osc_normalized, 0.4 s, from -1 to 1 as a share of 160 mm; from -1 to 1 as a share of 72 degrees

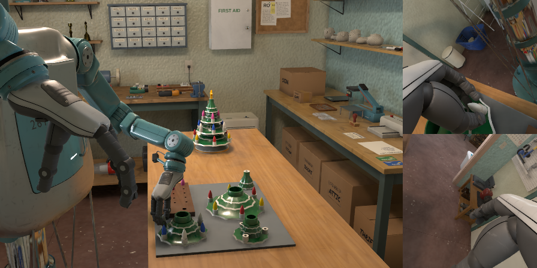R 429 -371 413, 0 0 -100, 100 0 0, 96, tips 15 -12 123, 21 106 124, 4 106 125. L 277 246 45, 2 1 -100, 8 100 1, 20, tips 15 -29 125, 24 -64 125, 7 -64 125. Base. Camera 707 -797 619, -28 92 -28, 96 28 -2

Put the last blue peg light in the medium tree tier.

[0.000, 0.000, 0.000, 0.000, 0.000, 0.000, -1.00, 0.000, 0.000, 0.000, 0.000, 0.000, 0.000, 0.000, 0.000, 0.000, -0.001, 0.000, 0.106, 0.000, 0.000, 0.000, 0.58, 0.000, 0.000, 0.000, 0.000, 0.000, 0.000, 0.000, 0.000, 0.000, 0.000, 0.000, 0.000]
